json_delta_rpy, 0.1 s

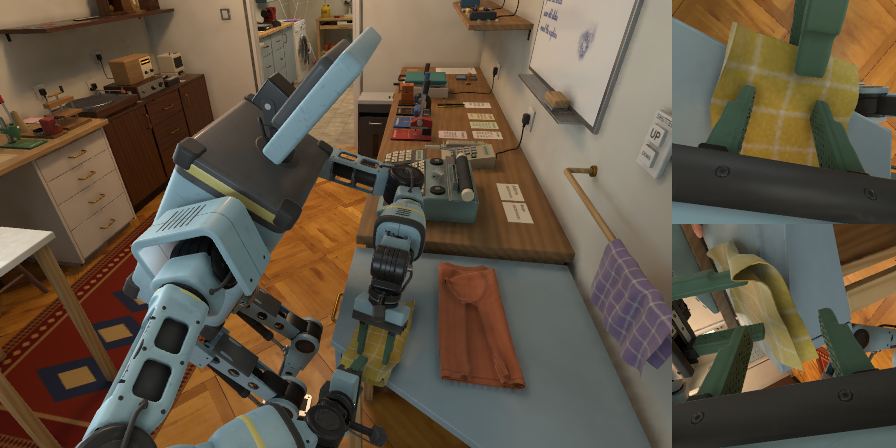R 348 -225 742, 19 89 -42, -9 -41 -91, 58. L 372 -174 756, -11 -36 -92, -96 29 0, 49. Base. Camera 424 -732 1459, -18 82 -55, 98 19 -4

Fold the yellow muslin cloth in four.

{"right": {"position": {"x": 0.7, "y": 4.1, "z": -0.7}, "grip": 0.55}}
